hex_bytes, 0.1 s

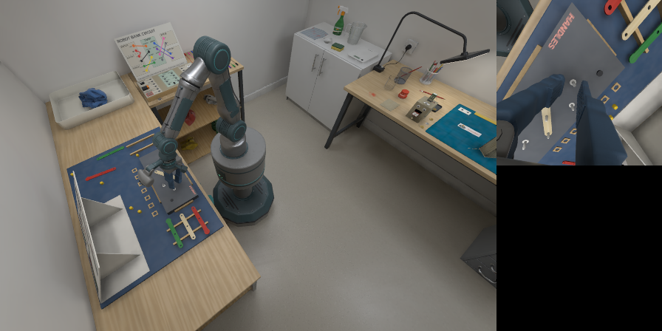R -384 861 474, -15 96 -24, -50 -29 -82, 26. Base. Camera 1778, -2 83 56, 100 2 0

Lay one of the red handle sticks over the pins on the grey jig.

92983E8197F97CE891B66800800800
